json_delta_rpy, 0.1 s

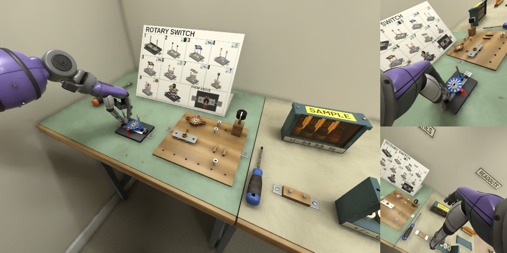R 415 -64 424, 0 0 -100, 100 0 0, 96, tips 15 -12 123, 21 106 124, 4 106 125, -13 107 122. L 481 426 44, -7 -15 -99, -90 43 0, 1, tips 16 -35 124, 16 -58 126, 7 -44 67, -10 -42 60. Base. Head 25 42. Camera 181 35 394, 67 31 -67, 42 -91 0

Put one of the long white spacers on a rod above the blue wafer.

{"left": {"position": {"x": 0.0, "y": -0.1, "z": -1.0}, "thumb": {"thumb_x": 0.0, "thumb_y": 2.1, "thumb_z": 0.0}, "index": {"index_x": 0.0, "index_y": -2.0, "index_z": 0.0}}}
